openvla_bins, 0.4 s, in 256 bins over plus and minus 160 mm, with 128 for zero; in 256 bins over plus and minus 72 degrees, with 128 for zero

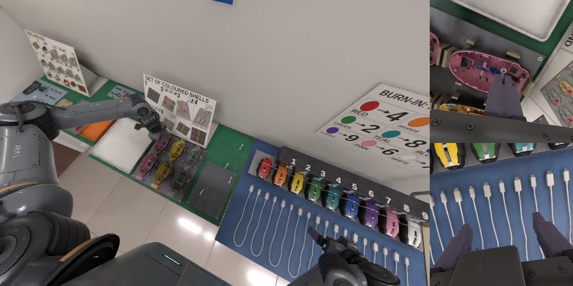R 423 362 549, 14 10 99, 91 38 -17, 94. L -294 -23 825, 0 41 91, 23 -89 39, 2. Base. Head 25 66. Camera 796, 0 -41 -91

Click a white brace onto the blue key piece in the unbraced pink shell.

128 128 128 128 128 128 255 128 129 131 128 127 127 0 128 128 128 128 128
